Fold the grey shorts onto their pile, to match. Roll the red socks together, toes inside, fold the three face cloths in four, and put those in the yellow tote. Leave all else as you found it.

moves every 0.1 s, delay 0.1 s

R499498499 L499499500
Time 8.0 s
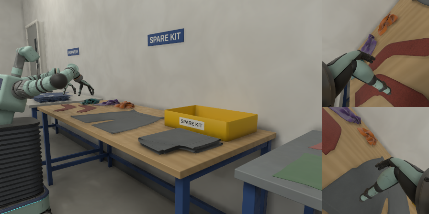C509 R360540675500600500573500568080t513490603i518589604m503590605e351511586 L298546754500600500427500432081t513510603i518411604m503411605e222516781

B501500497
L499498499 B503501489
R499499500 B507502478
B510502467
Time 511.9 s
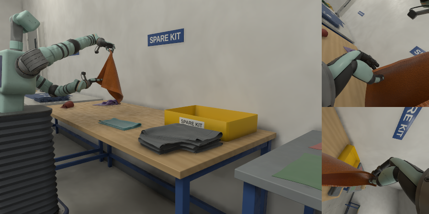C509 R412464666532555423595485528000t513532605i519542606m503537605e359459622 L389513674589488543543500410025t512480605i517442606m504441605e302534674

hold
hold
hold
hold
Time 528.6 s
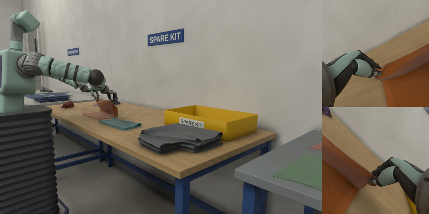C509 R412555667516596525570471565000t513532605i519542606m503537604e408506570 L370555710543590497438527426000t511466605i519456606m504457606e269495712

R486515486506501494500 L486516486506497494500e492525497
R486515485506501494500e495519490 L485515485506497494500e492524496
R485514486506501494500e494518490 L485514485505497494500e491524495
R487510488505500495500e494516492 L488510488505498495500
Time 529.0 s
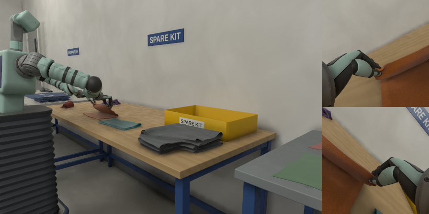C509 R406562662525591533567459562000t513532605i519542606m503537604e406515565 L364562705551586507445539426000t511466605i519456606m504457606e264507711

R490507491504500496500e496512494 L491507491504499497500t506467483
R495503495 L494503495
R498500498 L498500498500499499500
hold
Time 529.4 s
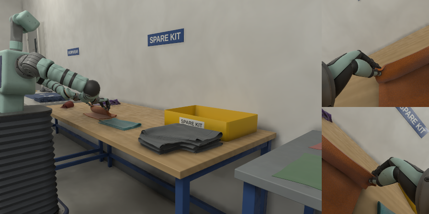C509 R403565659529588537565453559000t513532605i519542606m503537604e405520562 L361565702554583511448544427000t511466605i519456606m504457606e261513709

hold
R497500498501501499500 L497500498501500499500
R494502496502501498500 L494502497502500499500
R491504494502501497500 L492504496502500498500
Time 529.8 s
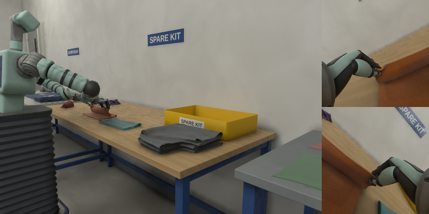C509 R402565659530588538566452558000t513532605i519542606m503537604e404521562 L360565702555583512449545427000t511466605i519456606m504457606e261514709

R489506493503501497500 L490506495503500497500
R488507492503501497500 L490507495503500497500
R488507492503501497500 L490507495503500497500
R488507492504502497500 L490507494503499497500
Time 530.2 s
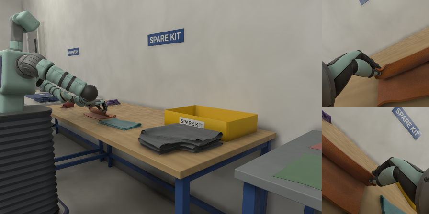C509 R398568656534585540564448556000t513532605i519542606m503537604e402526560 L357568700558580515450549428000t511466605i519456606m504457606e258518708

R489508492504502496500e492512498 L490508494503499496500
R490508492503501496500 L490508493503500496500
R489508492503501496500 L490508493503500497500
R489508491503502497500 L490508493503499497500e496509495
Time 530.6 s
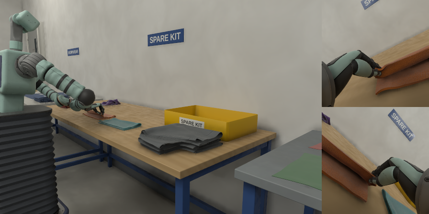C509 R393572653540580544562441551000t513532605i519542606m503537604e398532559 L353572698562576519454555431000t511466605i519456606m504457606e254523705

R491507491503501497500 L490507493503499497500
R492506493503501497500 L492506494503499498500
R494504495 L494504496502500498500e494510495
R497502497501500499500 L496502498
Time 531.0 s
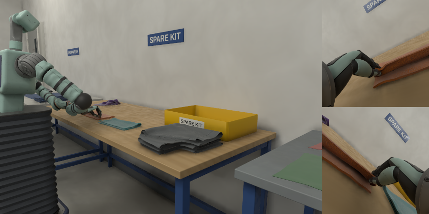C509 R389576650544577547561436548000t513532605i519542606m503537604e394537557 L349575695565573523457560433000t511466605i519456606m504457606e252527703

L499500499
hold
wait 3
R500498499t504528486i496481490m501494496 L499499500t505471485i497520490m500509494
R500497499t502514494i498493496m500504499 L499497500t503486494i498508496m500500498
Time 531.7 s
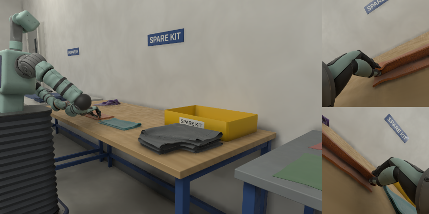C509 R389576649544576547560436547000t513532605i519542606m503537604e394538556 L349576695566572523457560433000t511466605i519456606m504457606e251528702

R499495499t500497499i499509501m500514501 L499496499t502504498i499492500m500491499
R499494499t500491499i500514500m500517501 L499495499t502511499i500487500m501488500
R500495499t500488500i499511499m501517501 L500494500t503512500i500489499m500489500
R500496499 L500495500m500494500
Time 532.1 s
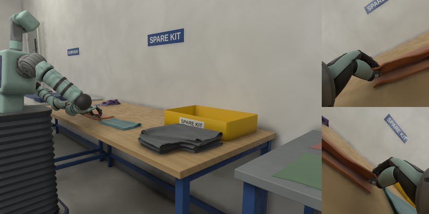C509 R389575649544576547560436547010t513529604i518552606m503551605e394538556 L349575695565572523457560433011t512471604i518447606m504447605e251528703

Rt500496500i499502499m500503500 Lt500504500i500499499m500499500
Ri500499500
Rt500501500m500498500 Li500501500
Rm500499500
R499498499 L499498499
R496498497 L497498497
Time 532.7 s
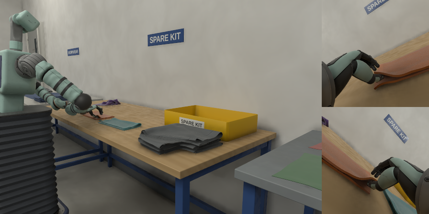C509 R389574649544576547560436547020t513523604i518555605m504556605e394537556 L349574695565572523457560433020t513477604i518444605m504445605e250527703

R493498493499500501500e500500499 L494498495499500501500
R491497490e500500496 L490497494
R490496488499500501500e499501493 L487495494499500501500t500499500
R492495488498500503500 L488494495498501502500
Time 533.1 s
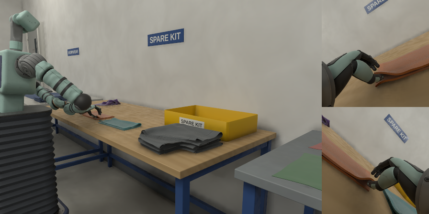C509 R387574647544577546561437548019t513523604i518555605m504556605e394538554 L346574694565573522456559432020t513477604i518445605m504445605e248527703

R495493490497499504500 L489492497498501504500
R499487491496498508500 L489487500497501508500
R503481490495497511500 L490481502495502511500
R505475490495497512500e518474489 L491476504495502512500e497465514
